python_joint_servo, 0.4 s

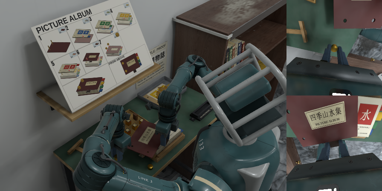R joints 100 24 -82 124 -77 96 -87, 305 -46 105, 3 -2 -100, 13 -99 3, 29. L joints 126 33 -118 108 117 -76 148, 416 126 106, 0 1 -100, -99 12 0, 21. Torso joints 255. Base. Camera -76 708 970, 43 -67 -61, -84 -54 0
right.servo_j([1.746, 0.423, -1.434, 2.160, -1.343, 1.682, -1.515])
right.gripper.move(0.029)
left.servo_j([2.192, 0.569, -2.055, 1.887, 2.035, -1.329, 2.583])
left.gripper.move(0.021)
torso.move(0.255)
base.move(0.000, 0.000, 0.000)

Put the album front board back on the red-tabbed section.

right.servo_j([1.714, 0.774, -1.428, 2.366, -1.323, 1.669, -1.391])
right.gripper.move(0.001)
left.servo_j([2.147, 0.358, -1.965, 1.822, 2.069, -1.294, 2.532])
left.gripper.move(0.000)
